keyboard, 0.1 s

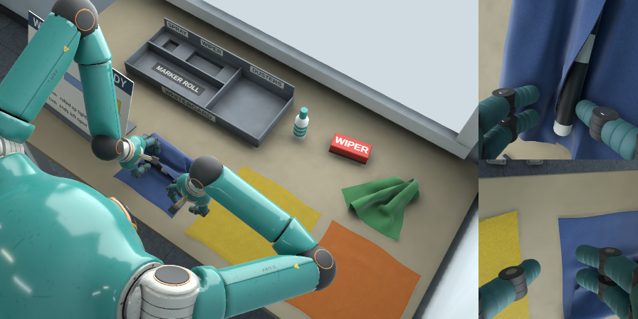R -103 1184 607, -25 95 18, -76 -31 57, 30, tips 0 -24 145, 12 23 147, -12 23 147. L -213 1237 770, 29 87 40, -34 48 -81, 31, tips 0 24 145, 12 -24 146, -12 -24 146. Base. Camera 1264, 2 85 53, 100 -3 0

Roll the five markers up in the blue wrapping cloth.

L> d2 w2 e1 j1 z2
